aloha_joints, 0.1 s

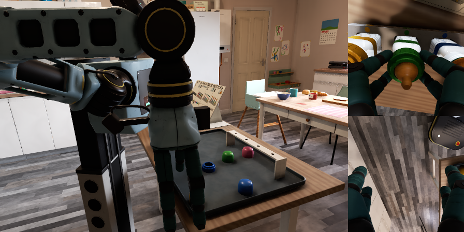R joints 46 124 -38 123 -64 88 80, 291 -448 294, 0 0 -100, -34 94 -1, 112, tips 19 -66 131, 19 66 131, -19 66 131, -19 -66 131. L joints 93 119 -105 52 -84 80 -114, 47 777 116, 0 0 -100, 69 -72 0, 37, tips 19 26 130, 19 -27 131, -19 -27 131, -19 27 131. Torso joints 732. Base. Camera 348 -717 492, -19 94 -29, 98 18 -5
[1.626, 2.080, -1.826, 0.901, -1.465, 1.392, -1.987, 0.33, 0.019, 0.026, 0.130, 0.019, -0.027, 0.131, -0.019, -0.027, 0.131, -0.019, 0.027, 0.131, 0.807, 2.160, -0.669, 2.150, -1.122, 1.535, 1.392, 1.00, 0.019, -0.066, 0.131, 0.019, 0.066, 0.131, -0.019, 0.066, 0.131, -0.019, -0.066, 0.131, 0.732, 0.000, 0.000, 0.000]

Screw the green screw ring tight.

[1.636, 2.080, -1.830, 0.892, -1.461, 1.394, -2.416, 0.20, 0.019, 0.020, 0.129, 0.019, -0.016, 0.128, -0.019, -0.016, 0.128, -0.019, 0.016, 0.128, 0.807, 2.160, -0.670, 2.150, -1.123, 1.533, 1.392, 1.00, 0.019, -0.066, 0.131, 0.019, 0.066, 0.131, -0.019, 0.066, 0.131, -0.019, -0.066, 0.131, 0.733, 0.000, 0.000, 0.000]
